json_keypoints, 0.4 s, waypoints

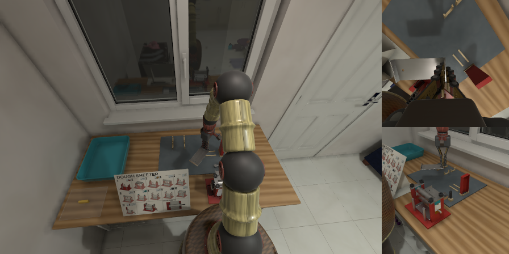R 551 -223 207, 1 1 -100, 45 -89 0, 2. Base. Camera 51 151 1090, 60 -31 -74, -46 -89 0
{"arm": {"points": [549.2, -224.6, 326.5, 545.8, -213.6, 206.6, 555.7, -233.2, 206.5]}, "base": [0.0, 0.0, 0.000]}

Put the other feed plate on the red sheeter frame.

{"arm": {"points": [414.4, -272.2, 346.2, 413.3, -262.0, 226.3, 415.9, -281.8, 226.2]}, "base": [-0.2, 0.0, 0.000]}
